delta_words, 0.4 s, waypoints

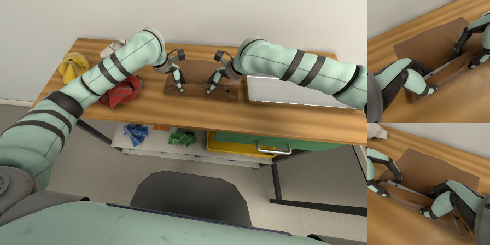R 82 438 350, -55 77 -32, 11 45 89, 25, tips 11 22 104, 18 59 106, 4 59 105. L -15 439 358, 36 81 -46, -11 -45 -88, 24, tips 13 -24 104, 18 -61 105, 4 -60 104. Base. Head 8 55. Camera 1313, -2 90 43, 100 2 0

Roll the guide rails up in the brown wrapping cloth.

R up 2 away 1 tipnear 7 tipleft 1 close 15t504524492i499483495m500492497 L up 3 away 1 tipnear 7 tipleft 1 close 15t502479492i499517495m500505498 B500500500 E501500
